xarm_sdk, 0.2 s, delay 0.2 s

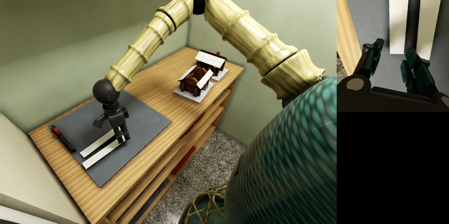R 651 12 74, -5 2 -100, 86 -51 -5, 48. Base. Camera 285 261 639, 33 -61 -73, -87 -50 3
arm.set_servo_cartesian([651.0, 12.0, 73.6, -177.0, 0.3, 59.5])
arm.set_gripper_position(362)
base.move(0.0, 0.0, 0.0)

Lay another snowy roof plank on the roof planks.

arm.set_servo_cartesian([669.7, 61.9, 57.8, -179.7, 0.1, 74.0])
arm.set_gripper_position(390)
